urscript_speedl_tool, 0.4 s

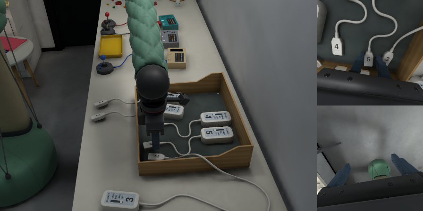R -822 414 477, 0 100 0, -100 0 -8, 110. L -31 689 683, 0 100 0, 5 0 -100, 33. Camera 716, -2 63 77, 100 3 0

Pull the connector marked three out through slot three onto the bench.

speedl(in_tool([-0.002, 0.002, -0.001, 0.00, 0.00, 0.00]), a=5) # right
rq_move(0) # right
speedl(in_tool([0.029, 0.085, -0.034, -0.01, -0.01, 0.26]), a=5) # left
rq_move(172) # left
